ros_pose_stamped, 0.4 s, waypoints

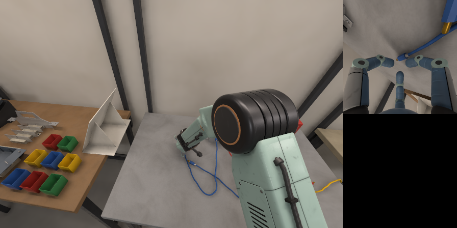R 555 223 896, 53 7 -84, -42 88 -20, 28, tips 0 -22 133, 19 11 133, -19 11 133. Base. Camera 54 222 1565, 75 11 -66, 14 -99 0
pose: {position: {x: 0.5549, y: 0.2228, z: 0.8960}, orientation: {x: -0.238, y: 0.930, z: -0.035, w: 0.277}}
gripper: {position: 0.0279}
thumb: {thumb_x: 0.0000, thumb_y: -0.0219, thumb_z: 0.1328}
index: {index_x: 0.0189, index_y: 0.0108, index_z: 0.1327}
middle: {middle_x: -0.0190, middle_y: 0.0112, middle_z: 0.1327}
base: {forward: 0.0000, left: 0.0000, turn_left: 0.000}

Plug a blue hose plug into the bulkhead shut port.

pose: {position: {x: 0.5562, y: 0.2235, z: 0.8922}, orientation: {x: -0.420, y: 0.857, z: -0.102, w: 0.281}}
gripper: {position: 0.0280}
thumb: {thumb_x: 0.0000, thumb_y: -0.0218, thumb_z: 0.1322}
index: {index_x: 0.0187, index_y: 0.0107, index_z: 0.1321}
middle: {middle_x: -0.0191, middle_y: 0.0112, middle_z: 0.1326}
base: {forward: -0.0001, left: 0.0000, turn_left: 0.000}
